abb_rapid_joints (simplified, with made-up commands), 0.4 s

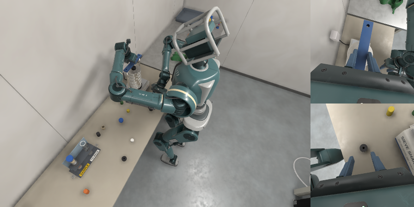R joints 78 28 -115 131 -139 48 40, 259 28 79, 8 52 -85, 98 -17 -2, 50. L joints 98 21 -86 87 -69 70 -26, 480 -45 319, -1 -51 -86, -100 1 1, 29. Torso joints 396. Base. Camera -27 731 1085, 22 -55 -81, -90 -43 4
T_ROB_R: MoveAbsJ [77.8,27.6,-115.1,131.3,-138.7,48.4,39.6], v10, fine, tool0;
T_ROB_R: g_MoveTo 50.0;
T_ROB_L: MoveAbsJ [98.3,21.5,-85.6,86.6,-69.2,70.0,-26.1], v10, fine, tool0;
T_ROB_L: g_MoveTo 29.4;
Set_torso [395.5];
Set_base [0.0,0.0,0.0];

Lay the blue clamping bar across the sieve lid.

T_ROB_L: MoveAbsJ [97.3,21.7,-86.1,87.1,-70.1,69.1,-26.3], v30, fine, tool0;
T_ROB_L: g_MoveTo 0.0;
Set_base [0.0,0.2,0.0];
